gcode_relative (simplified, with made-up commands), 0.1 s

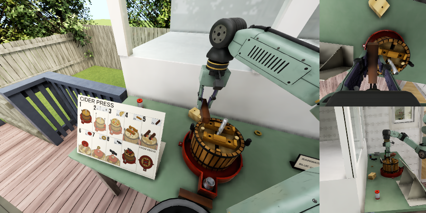R 650 2 1053, 0 1 -100, 21 -98 -1, 25. Base. Head 22 40. Camera 235 32 1349, 71 29 -64, 38 -93 0

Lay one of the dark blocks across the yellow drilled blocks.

G91 G1 X-3.7 Y-10.4 Z-5.0 A0.3 B-0.1 C-2.1 S14.5
